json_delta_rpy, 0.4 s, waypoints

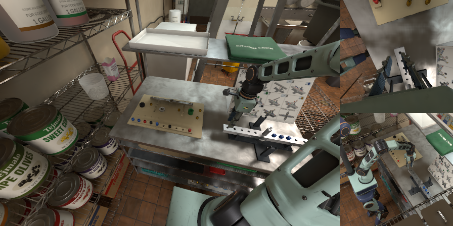R 473 -67 149, 0 0 -100, 100 0 0, 34. Base. Camera -4 154 678, 65 16 -75, 24 -97 0

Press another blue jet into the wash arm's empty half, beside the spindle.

{"arm": {"position": {"x": -9.1, "y": 148.2, "z": -20.5}, "rotation": {"roll": 0.3, "pitch": 0.1, "yaw": 0.1}}}
